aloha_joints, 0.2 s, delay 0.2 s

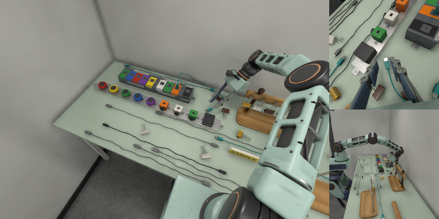R joints 16 72 33 57 -6 81 48, 566 97 76, -41 40 -82, 69 73 1, 35. Torso joints 358. Base. Camera -13 162 724, 53 22 -82, 38 -92 0
[0.282, 1.254, 0.572, 1.002, -0.112, 1.408, 0.845, 0.25, 0.358, 0.000, 0.000, 0.000]

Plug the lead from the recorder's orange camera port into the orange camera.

[0.281, 1.263, 0.571, 0.993, -0.112, 1.409, 0.838, 0.25, 0.358, 0.000, 0.000, 0.000]
